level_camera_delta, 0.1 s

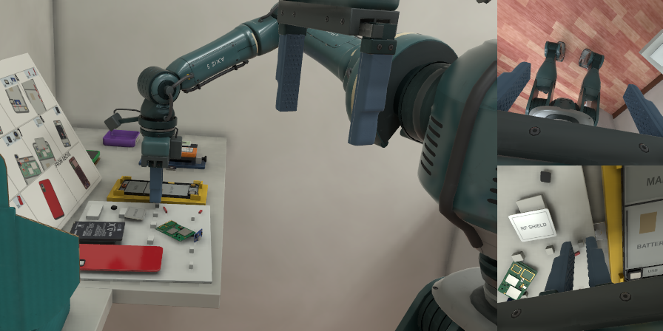R -147 381 944, 0 100 2, -8 -2 100, 16. L 73 99 468, 0 100 0, -45 0 90, 110. Camera 421, 2 31 95, 100 -8 0

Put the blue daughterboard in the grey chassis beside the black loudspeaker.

R500508500500500500500 L500500500
